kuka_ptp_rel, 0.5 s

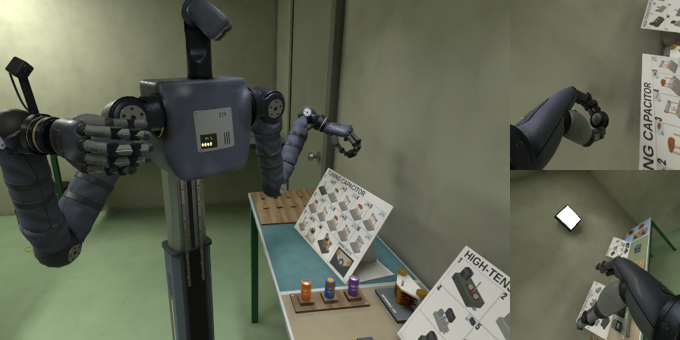R joints 13 36 44 129 91 -77 74, 423 -315 602, 32 95 -4, 95 -32 -1, 96, tips 15 -12 123, 21 106 124, 4 106 125, -13 107 122, -28 104 102. L joints -8 11 103 133 65 -99 -54, 158 584 360, 30 43 -85, -90 -16 -40, 29, tips 16 -24 124, 24 -68 125, 6 -67 125, -10 -42 56, -22 -42 51. Torso joints 929. Base. Camera 939 -495 711, -75 58 -32, 62 79 0

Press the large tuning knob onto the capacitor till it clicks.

R: PTP_REL {A1 0.01, A2 -0.01, A3 -0.08, A4 -0.07, A5 -0.04, A6 0.03, A7 -0.06}
L: PTP_REL {A1 3.82, A2 4.71, A3 -24.12, A4 0.46, A5 -13.62, A6 5.25, A7 14.25}
L: GRIP(13.9)
